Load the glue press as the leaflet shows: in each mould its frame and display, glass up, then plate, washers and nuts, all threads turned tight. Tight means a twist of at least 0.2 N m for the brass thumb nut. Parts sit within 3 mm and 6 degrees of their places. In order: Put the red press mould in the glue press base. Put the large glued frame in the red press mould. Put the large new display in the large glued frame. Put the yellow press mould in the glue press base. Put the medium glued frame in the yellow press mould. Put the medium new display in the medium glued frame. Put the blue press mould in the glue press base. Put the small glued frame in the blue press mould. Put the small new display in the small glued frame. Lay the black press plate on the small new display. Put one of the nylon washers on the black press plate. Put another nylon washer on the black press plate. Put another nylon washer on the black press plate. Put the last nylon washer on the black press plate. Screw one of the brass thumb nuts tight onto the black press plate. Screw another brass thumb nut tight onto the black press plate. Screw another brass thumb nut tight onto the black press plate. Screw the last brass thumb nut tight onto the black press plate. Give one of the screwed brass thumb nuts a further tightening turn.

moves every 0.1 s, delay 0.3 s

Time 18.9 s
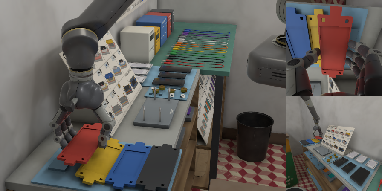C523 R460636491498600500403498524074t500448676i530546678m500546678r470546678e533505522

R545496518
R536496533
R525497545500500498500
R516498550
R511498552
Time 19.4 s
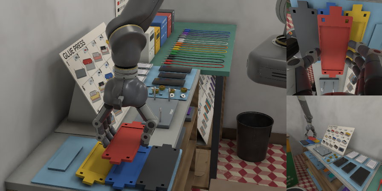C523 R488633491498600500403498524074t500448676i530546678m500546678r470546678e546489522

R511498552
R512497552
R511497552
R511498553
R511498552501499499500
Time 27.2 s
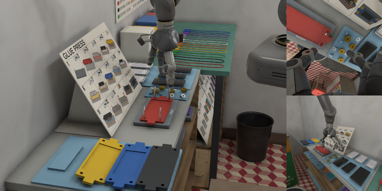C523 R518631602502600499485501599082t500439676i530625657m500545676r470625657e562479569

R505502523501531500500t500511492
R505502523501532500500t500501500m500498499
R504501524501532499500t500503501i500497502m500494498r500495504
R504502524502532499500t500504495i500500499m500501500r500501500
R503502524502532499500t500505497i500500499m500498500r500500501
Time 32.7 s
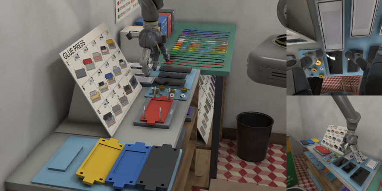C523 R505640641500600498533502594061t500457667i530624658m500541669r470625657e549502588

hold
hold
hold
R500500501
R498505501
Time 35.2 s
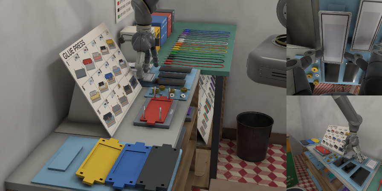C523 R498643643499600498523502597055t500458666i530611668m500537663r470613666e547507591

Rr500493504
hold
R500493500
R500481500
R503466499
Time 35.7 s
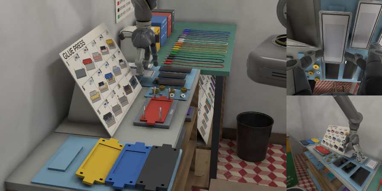C523 R498641643499600498523502597056t500459665i530607671m500538663r470602673e548505590

R507454498
R518457494500503500500
R533472488500508500500
R535486476499514500500
R525495458499520500500
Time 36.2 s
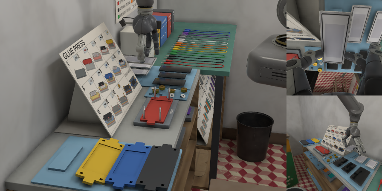C523 R500624643498600499524502597056t500459665i530607671m500538663r470600674e552497586

R512499446499525500500
R502500441499527500500
R498500442499528500500
R496501442499529500500
R496501442499530500500
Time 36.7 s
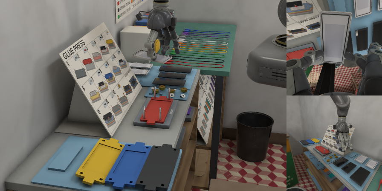C523 R513619622497600499557503582056t500459665i530607671m500538663r470600674e562481572

R496500442499530500500
R496500442499530500500
R496501442499529500500
R496508444498528501500
R496519449498526501500
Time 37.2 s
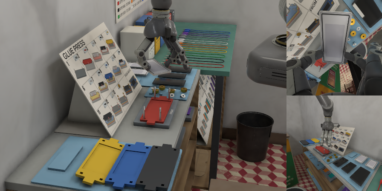C523 R511619589495600500593504538056t500459665i530607671m500538663r470600674e563475551

R498532461499524501500
R498543477499521501500e470520494
R500543490499514501500e469522507
R500534499499506501500e476518512
R500521501e485512512
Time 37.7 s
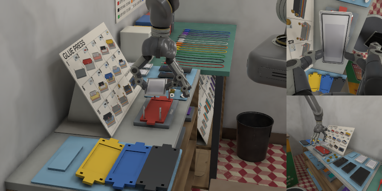C523 R509630563494600501599506487056t500459665i530607671m500538663r470600674e559476534

R500510500e493506508
R500504500500500500500e498502505
Re500501503
hold
hold
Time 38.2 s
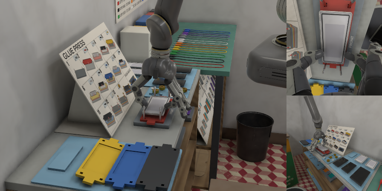C523 R509644561493600500597507478056t500459665i530607671m500538663r470600674e548485538

R501502500
R501503500
R501503500500500501500
R501503500
R501503500
R500503500
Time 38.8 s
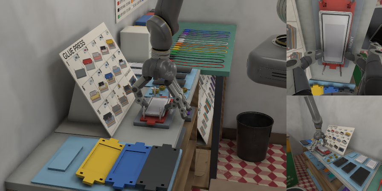C523 R509645561494600500597506478056t500459665i530607671m500538663r470600674e547485539

R500503500
R500503500
hold
hold
hold
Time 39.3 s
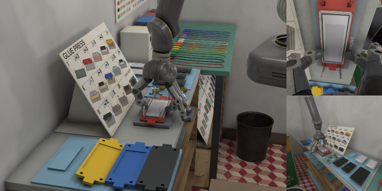C523 R509646561493600500597507478056t500459665i530607671m500538663r470600674e546486540

Rt500503499i500502499m500497500
R500499500t500501500i500501500m500499500
R500498500t500499501m500502502
R501496500t500497505m500503505
R501487500500501499500t500497506i500502499m500506508r500503498
R502477500499501498500t500498504i500508494m500504507r500513492
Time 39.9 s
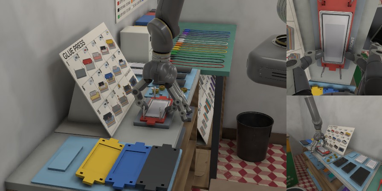C523 R509647561493600500597507478056t500459665i530607671m500538664r470600674e546486540

R504470499500500496500t500500501i500511492m500501504r500516490
R507471498500500494500i500513490r500518488
R504482498500500495500i500510492r500512491
R501495500t500500499i500507494r500508494
Ri500504496r500503497
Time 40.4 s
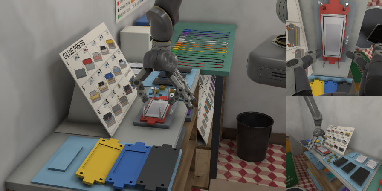C523 R511636561497600500597503477065t500455671i530615665m500544672r470613666e552481534

Rr500503497
R501499501t500502497i500502498m500496495
R502498510t500503499i500503497m500497500
R504497522500498500500t500505498i500501499m500494499r500496504
R507497536500492500500t500501498i500504497m500501500r500501500
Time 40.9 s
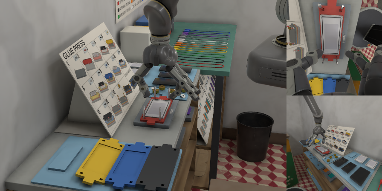C523 R511633561500600500597500477064t500455670i530621661m500543672r470624658e555480531

R509498547500487500500t500501500i500503497m500497498r500499501
R510499554499482500500t500502501i500499501m500495498r500496503
R511500557499479500500t500498499i500503498m500501497r500501499
R512500558500478500500t500499499i500502498m500501500
R511499557500476501500t500502498i500499500m500498499r500503497
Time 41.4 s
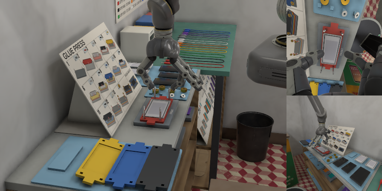C523 R515632579500600500600500492055t500459668i530622659m500538670r470623659e555479540

R511499557500475501500t500499498i500502498m500502499r500505496
R512500558500475500500i500503497
R512500558500474500500i500503497r500505496
R511500557500473501500t500499500i500505496r500504496
R511500557500474501500r500502498e513511542
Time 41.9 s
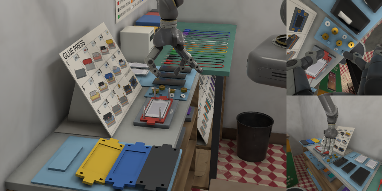C523 R521631611500600499593501538053t500460666i530620661m500537668r470620661e556482563

R511500558500475501500i500505496
R511500558500475501500i500504496
R511500557500476501500i500502498
R511500556500478501500
R511503556500480501500
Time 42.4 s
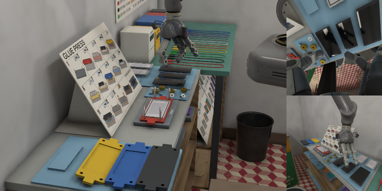C523 R528632644500600498562502578058t500458665i530623659m500539667r470624657e562488586

R510512549500483501500
R508520538500487501500
R504521521501493500500
R500519507
R499511500
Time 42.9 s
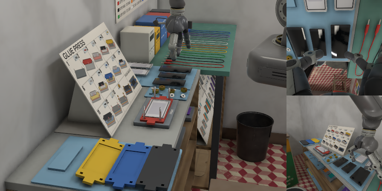C523 R534635673500600496527504596058t500458665i530624657m500539667r470625657e568501606

hold
hold
hold
hold
hold
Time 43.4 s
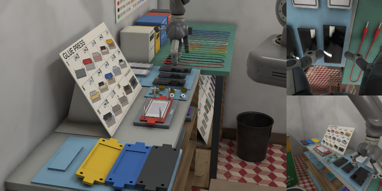C523 R534642677500600497524503597058t500458665i530624657m500539667r470625657e568508611

R499500499
hold
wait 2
R499508499
R498517499499500501500
R498518499
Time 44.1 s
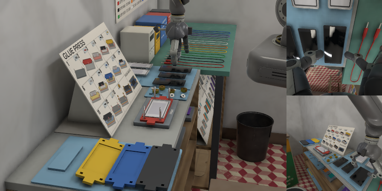C523 R534642676500600497524503597058t500458665i530624657m500539667r470625657e568508611

R500514500
R501507500
hold
hold
Rt500501499
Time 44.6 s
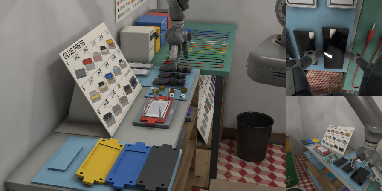C523 R533649676499600496524504597058t500458665i530624657m500539667r470625657e567513613

Rt500505493
hold
Rt500504494
Rt500501500m500498500
Rt500500505i500497502m500494499r500497503
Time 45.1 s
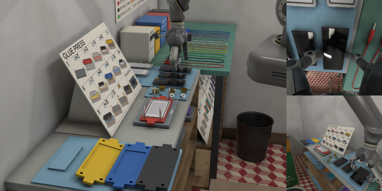C523 R533649676499600497524504597056t500460664i530624657m500539667r470625657e567513613

Rt500501505i500493506m500492498r500493506
R500496500t500502502i500493506r500493506
R500489499t500503499i500492506m500494498r500492506
R500484500i500492506r500492506
R500482501i500492506r500492506
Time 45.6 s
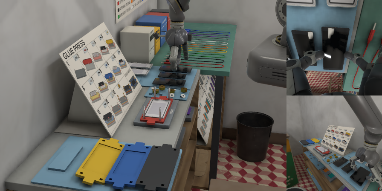C523 R534649676499600497524503597054t500461663i530621660m500538667r470622659e567513613

R499487500i500492505r500492505
Ri500492505r500494504
hold
Ri500494503r500495502
Rr500497502
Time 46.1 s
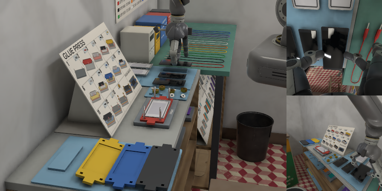C523 R533642676499600497524504597053t500461663i530610669m500537666r470610669e568508611

Ri500496502r500497501
R500496500r500496502
R500484500r500497501
R499473495
R496467479
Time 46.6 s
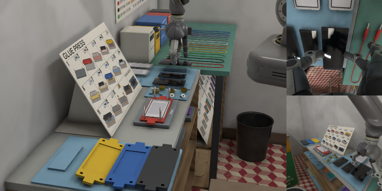C523 R533642676499600497524504597053t500461663i530601673m500537666r470604672e568508611

R492469463
R489481451
R488493445
R488498443
R488499444500502499500
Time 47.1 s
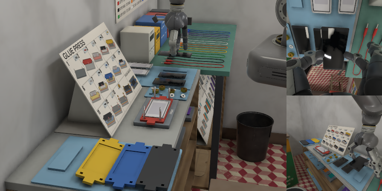C523 R531628667498600497524503597053t500461663i530600674m500537666r470601673e569496602

R489500448500506499500e497486475
R489500452499512500500e497488476
R489500450499521500500e492488470
R488500445500528499500e489489465
R488500445500532499500
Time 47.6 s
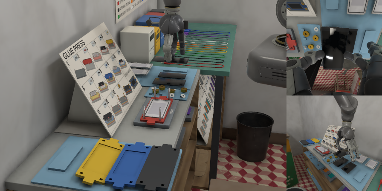C523 R525626637499600498528502596053t500461663i530600674m500537666r470601673e567485586

R489500449500533499500
R490500451500533499500
R489500451500533499500
R489500451500533500500
R489501450500533500500
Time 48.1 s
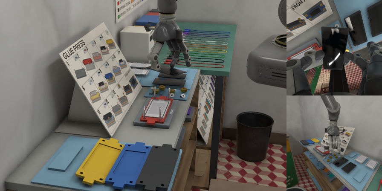C523 R518627608499600499573502568053t500461663i530600674m500537666r470601673e562479566

R490505448500533499500
R490513451500531499500
R492526463500527500500
R495534478500520500500
R498532491500510500500
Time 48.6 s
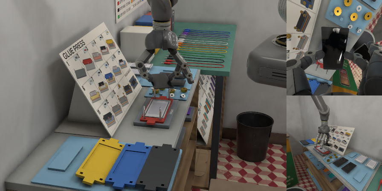C523 R512627580499600500600501509053t500461663i530600674m500537666r470601673e558477545

R499524498500503501500
R500513500
R501505501
hold
R500500500
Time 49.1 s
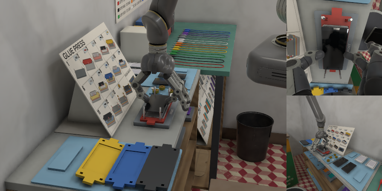C523 R510643568500600501598500478053t500461663i530600674m500537666r470601673e546486539

hold
hold
R500500500500501500500
hold
hold
R501502500
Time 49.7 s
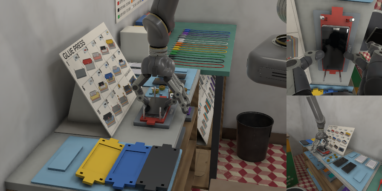C523 R510644568499600500598501478053t500461663i530600674m500537666r470601673e546487540

R501503500500500499500
R500503501
R500502500
R501503500
R501503500
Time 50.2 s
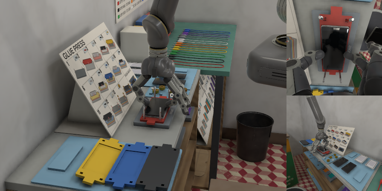C523 R510645568500600500597500477053t500461663i530600674m500537666r470601673e545488540

R500503500
R500502500
R500502500
hold
hold
Rt500502500m500496499r500499500
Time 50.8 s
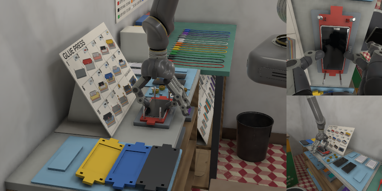C523 R510647568500600500597500477053t500461663i530600674m500537666r470601673e544489540

R500501500t500501500m500499500r500499500
R500500500t500500501m500501502r500501500
R500498500t500497504m500503504r500501500
R501491500t500497505m500503505
R501483500
R503474499t500499502i500510494m500501501r500510494e518483495
R504469499i500516490r500515490e524480494
R505471499i500518488r500516489
R505477499t500499499i500514490r500512491
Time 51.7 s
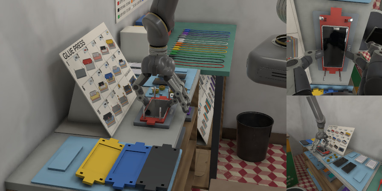C523 R510643568500600500597500477059t500458667i530600674m500541670r470601673e547486539

R503487499i500510493r500510493
Rt500499500i500506495r500506496
R500500501r500504497
Ri500501499r500501499
Ri500504496
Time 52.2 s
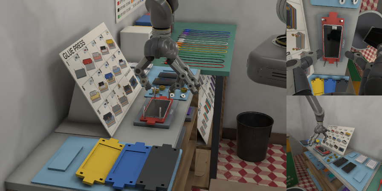C523 R512629568500600500597501477061t500457668i530622660m500541670r470621660e558477536

hold
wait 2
R501500501i500503497
hold
R500500500i500503497
hold
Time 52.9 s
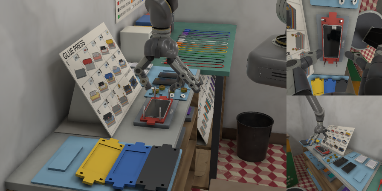C523 R512629568500600500597500477061t500456668i530622660m500541670r470625657e557478536

Rt500498501i500502498m500503501r500499501
Rt500486507i500494504m500512506r500491507
Rt500469510i500488508m500526509r500480514
Rt500462507i500480512m500537507r500475516
Rt500468503i500479511m500532503r500475514
Rt500481499i500487505
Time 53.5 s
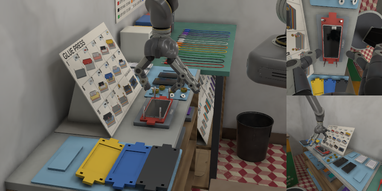C523 R512629568500600500597500477077t500448672i530615665m500549674r470619661e557478536

Rm500510499
Rt500493498i500500498m500506499
Rt500495498m500504499
R498499495t500506498i500493499m500492499r500491500
R494498486t500512500i500488500m500488500r500487501
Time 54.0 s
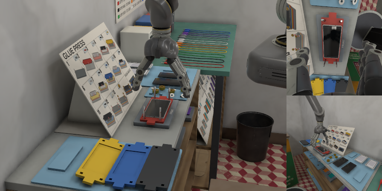C523 R512629568500600500597500477152t500412677i530589679m500588679r470591678e557478536

R491498479500494500500t500510499i500489499m500489499r500489499
R489499476500485499500t500509499i500489499m500489499r500490499
R488500474499477499500t500507500i500489500m500489500r500490500
R487502471499471499500t500507500i500488500m500488500r500488500
R487502470499468500500t500507500i500487500m500488500r500488500
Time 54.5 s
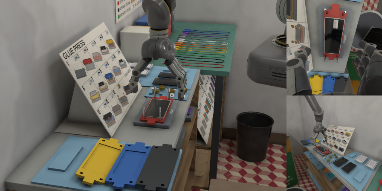C523 R510628561500600500599500484134t500419676i530577678m500577678r470578678e558478533

R487501471499468500500t500507500i500488500m500488500r500489500
R488501473499468499500t500508499i500488500m500488500r500488500
R489501474499468499500t500509499i500495500m500495500r500495500
R489501475499468500500t500509499i500495500m500495500r500495500
R489501476499468500500t500510500r500496500
